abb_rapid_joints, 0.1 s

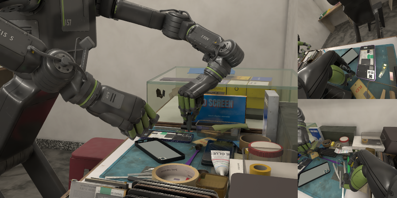R joints 107 86 -146 124 32 -6 91, 370 -243 135, 0 65 -76, 100 0 0, 16, tips 17 25 107, 17 69 108, 6 44 74, -10 40 66, -21 39 59. L joints 73 17 -95 63 -62 86 78, 433 54 86, -8 4 -100, 81 58 -4, 2, tips 17 -34 124, 16 -56 126, 6 -45 62, -10 -44 55, -20 -38 54. Torso joints 449. Base. Camera 609 -901 349, -29 93 -21, 95 30 -1
T_ROB_R: MoveAbsJ [106.6,85.9,-146.1,123.8,32.0,-5.8,90.9], vmax, fine, tool0;
T_ROB_R: g_MoveTo 16.0;
T_ROB_R: Set_thumb [17.2,25.3,106.5];
T_ROB_R: Set_index [17.2,68.7,107.6];
T_ROB_R: Set_middle [6.4,43.8,74.0];
T_ROB_R: Set_ring [-9.6,40.0,66.1];
T_ROB_R: Set_little [-21.1,39.1,59.4];
T_ROB_L: MoveAbsJ [73.4,16.8,-94.6,62.7,-61.5,85.5,77.8], vmax, fine, tool0;
T_ROB_L: g_MoveTo 1.5;
T_ROB_L: Set_thumb [17.0,-34.0,124.0];
T_ROB_L: Set_index [16.2,-55.8,125.7];
T_ROB_L: Set_middle [6.5,-45.3,62.0];
T_ROB_L: Set_ring [-10.0,-43.7,55.4];
T_ROB_L: Set_little [-20.4,-38.3,54.4];
Set_torso [448.8];
Set_base [0.0,0.0,0.0];

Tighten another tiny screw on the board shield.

T_ROB_R: MoveAbsJ [106.5,85.8,-146.1,123.8,32.0,-5.8,91.0], vmax, fine, tool0;
T_ROB_R: g_MoveTo 16.3;
T_ROB_R: Set_thumb [17.4,24.7,106.6];
T_ROB_R: Set_index [17.4,69.2,107.7];
T_ROB_R: Set_middle [6.4,43.7,73.3];
T_ROB_R: Set_little [-21.4,39.5,59.0];
T_ROB_L: MoveAbsJ [73.2,16.6,-94.7,62.1,-61.6,85.5,77.4], vmax, fine, tool0;
T_ROB_L: g_MoveTo 0.0;
T_ROB_L: Set_thumb [18.1,-52.1,118.0];
T_ROB_L: Set_index [20.1,-36.5,117.5];
T_ROB_L: Set_ring [-10.2,-43.8,55.2];
T_ROB_L: Set_little [-19.8,-38.3,54.5];
Set_base [0.2,0.0,0.0];
